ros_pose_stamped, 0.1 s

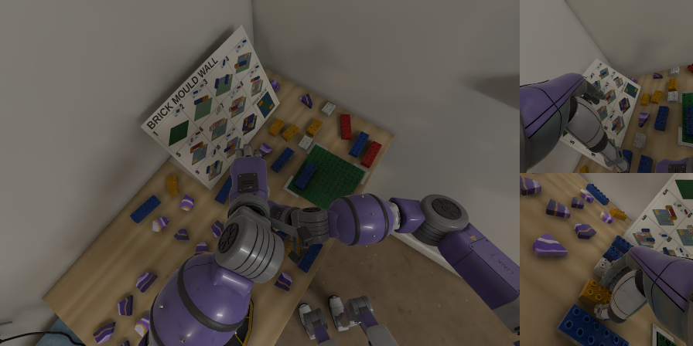R 483 197 21, 0 0 -100, 70 71 0, 27, tips 15 25 124, 24 66 125, 7 67 125, -10 41 65. L 539 212 279, 26 -4 -97, -95 16 -26, 96, tips 15 12 123, 21 -106 124, 4 -106 125, -13 -107 122. Base. Camera 370 236 769, 35 -7 -94, -26 -97 -2
right_pose: {position: {x: 0.4832, y: 0.1970, z: 0.0214}, orientation: {x: -0.378, y: -0.926, z: -0.001, w: 0.000}}
right_gripper: {position: 0.0266}
right_thumb: {thumb_x: 0.0151, thumb_y: 0.0250, thumb_z: 0.1240}
right_index: {index_x: 0.0240, index_y: 0.0663, index_z: 0.1251}
right_middle: {middle_x: 0.0065, middle_y: 0.0667, middle_z: 0.1246}
right_ring: {ring_x: -0.0099, ring_y: 0.0406, ring_z: 0.0645}
left_pose: {position: {x: 0.5393, y: 0.2120, z: 0.2786}, orientation: {x: -0.639, y: 0.758, z: -0.101, w: 0.084}}
left_gripper: {position: 0.0960}
left_thumb: {thumb_x: 0.0151, thumb_y: 0.0120, thumb_z: 0.1231}
left_index: {index_x: 0.0211, index_y: -0.1057, index_z: 0.1242}
left_middle: {middle_x: 0.0040, middle_y: -0.1062, middle_z: 0.1253}
left_ring: {ring_x: -0.0125, ring_y: -0.1069, ring_z: 0.1216}
base: {forward: 0.0000, left: 0.0000, turn_left: 0.000}

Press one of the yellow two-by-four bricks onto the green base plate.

right_pose: {position: {x: 0.4832, y: 0.1970, z: 0.0223}, orientation: {x: -0.378, y: -0.926, z: -0.001, w: 0.000}}
right_gripper: {position: 0.0107}
right_thumb: {thumb_x: 0.0190, thumb_y: 0.0603, thumb_z: 0.1102}
right_index: {index_x: 0.0210, index_y: 0.0488, index_z: 0.1196}
right_middle: {middle_x: 0.0054, middle_y: 0.0512, middle_z: 0.1181}
right_ring: {ring_x: -0.0099, ring_y: 0.0404, ring_z: 0.0615}
left_pose: {position: {x: 0.5394, y: 0.2120, z: 0.2786}, orientation: {x: -0.639, y: 0.758, z: -0.101, w: 0.084}}
base: {forward: 0.0001, left: -0.0001, turn_left: 0.000}
